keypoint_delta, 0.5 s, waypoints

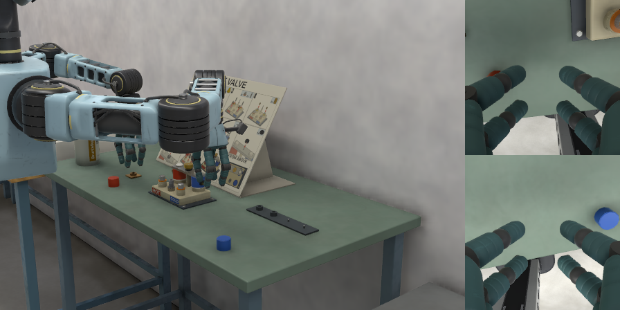R -54 450 1414, -1 100 0, 41 0 -91, 29, tips 18 -23 131, 19 23 131, -19 22 131, -19 -22 131. L -288 490 1713, 1 100 0, 49 0 -87, 28, tips 19 22 131, 19 -22 131, -19 -22 131, -19 22 131. Base. Camera 1354, 0 27 96, 100 1 0

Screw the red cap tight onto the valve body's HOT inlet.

R500500501499500499499500499t500501500i500500500m500500500r500500500 L440537547507500504491500493t500500500i500500500m500500500r500500500 B500500500
